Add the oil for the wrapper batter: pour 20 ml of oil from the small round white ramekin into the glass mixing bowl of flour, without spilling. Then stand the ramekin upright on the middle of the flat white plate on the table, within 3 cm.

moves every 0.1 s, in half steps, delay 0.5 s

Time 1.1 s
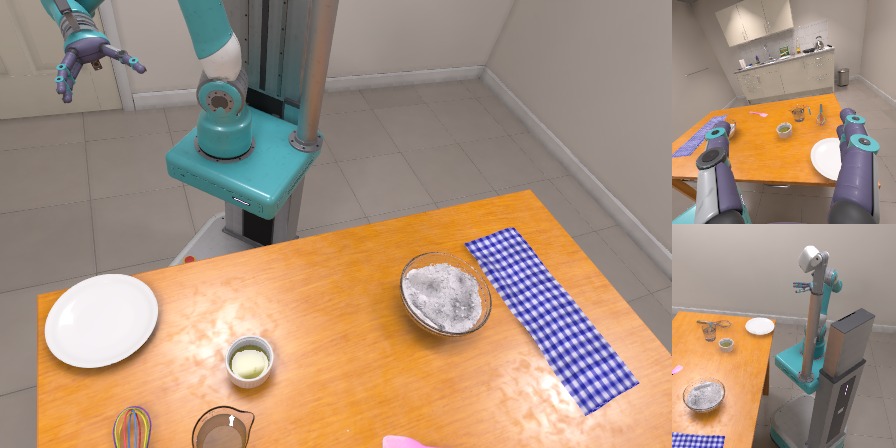C550 R421624416553507415416519449106t500437622i510562623m490562623e445582466

hold
R502502497503498502500
R507506493508492505500
R516512486517486511500
R522518480524480518500
R529524473531476522500
R532528468534474526500
R536530466534474528500
R538532465536476529500
R543536461537478532500
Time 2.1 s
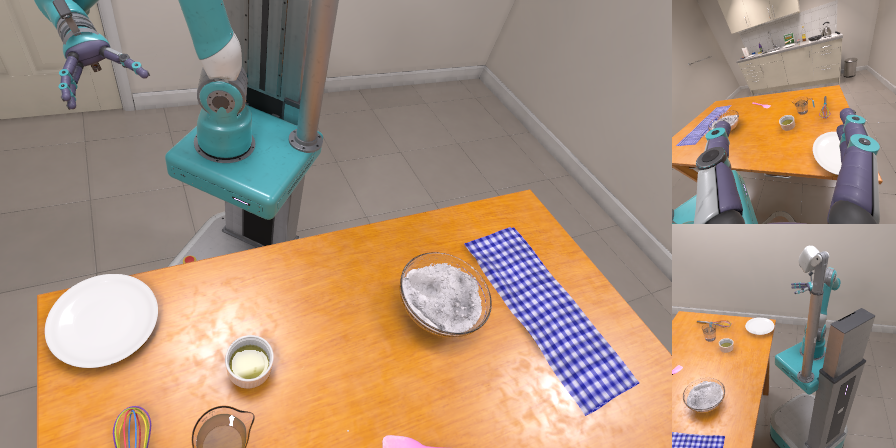C550 R423626414558517420419519445106t500437622i510562623m490562623e446582465

R546540456535478534500
R551544452533482537500
R559552447531486541500
R567560441526492542500
R576568434520498543500
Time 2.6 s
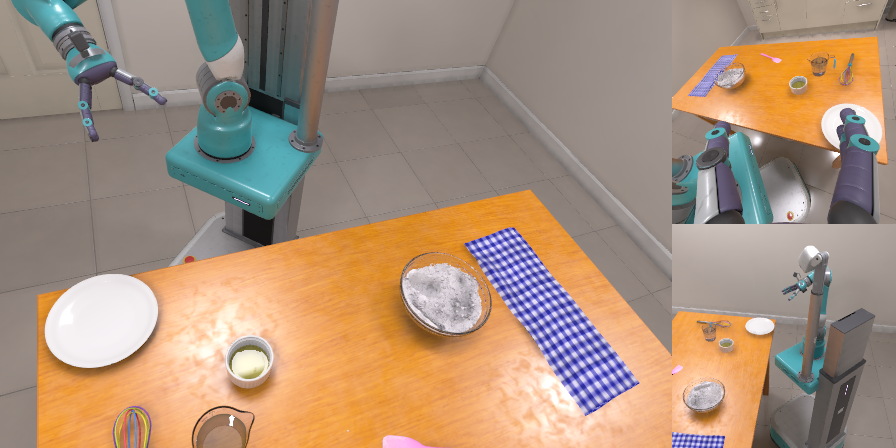C550 R431633407565549443427519434106t500437622i510562623m490562623e451581462

R578572431512506541500
R581574430503512537500
R580576432495518530500
R578578431488524523500
R576580432483528513500
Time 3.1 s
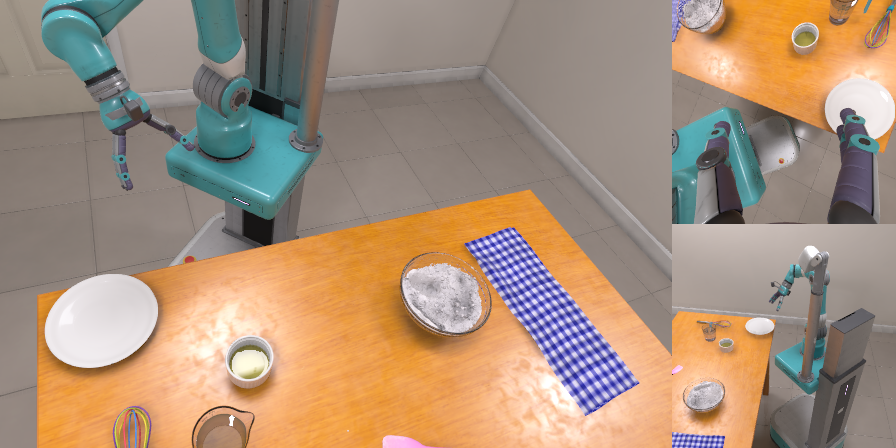C550 R447649392546585473431515429106t500437622i510562623m490562623e456581460

R573582432480530506500
R564576439479528499500
R554566447479524492500
R544560452479524489500
R542564448479526485500
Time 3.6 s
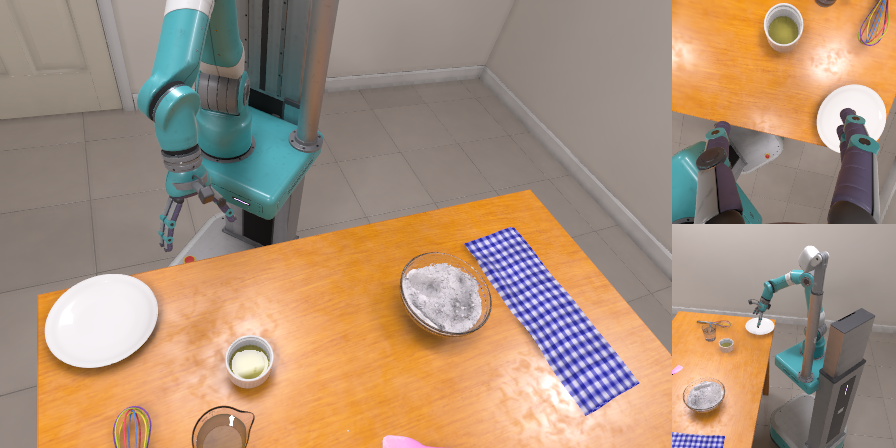C550 R467668374516593468421493440106t500437622i510562623m490562623e460582450

R546572444479528477500
R538568451483524475500
R524550465487518480500
R509528482492510486500
R500512493
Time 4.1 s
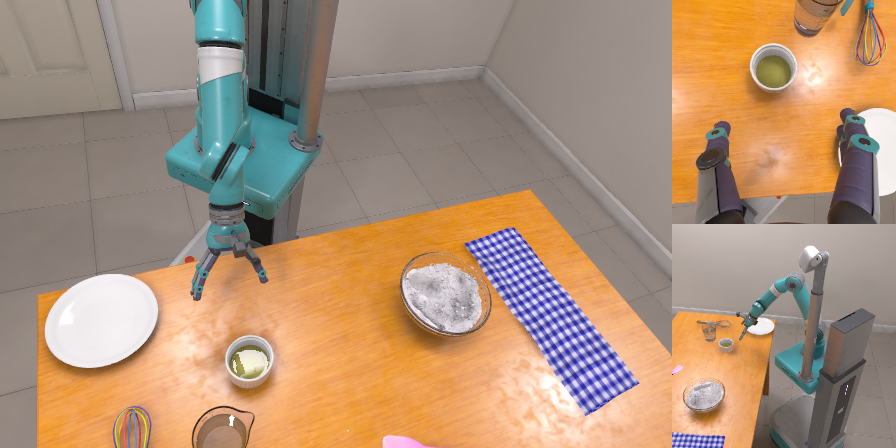C550 R481684359510587451410488459106t500437622i510562623m490562623e467588433

hold
R497502501
hold
R500510493
R502526482
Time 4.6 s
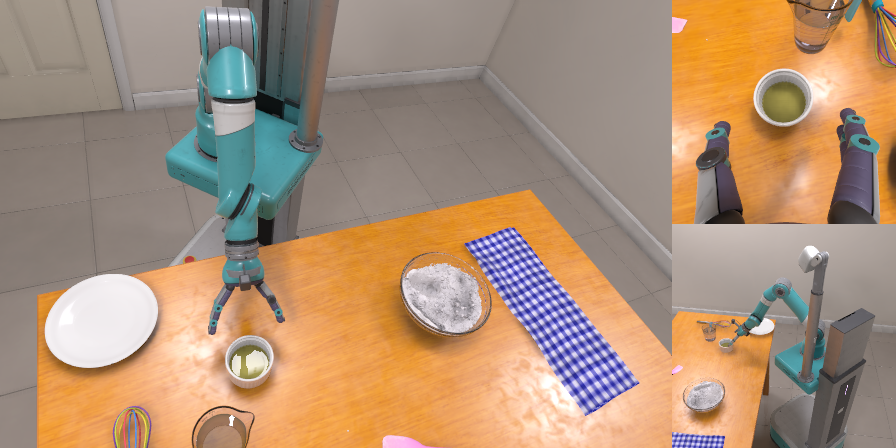C550 R490698348515577438403500476106t500437622i510562623m490562623e473599418

R506546468
R511566452t500501500i500499500m500499500
R511566452t500504502i500497501m500497501
R507552462t500518505i500486504m500486504
R505530477t500507500i500493500m500493500
R503514488t500507498i500491499m500491499
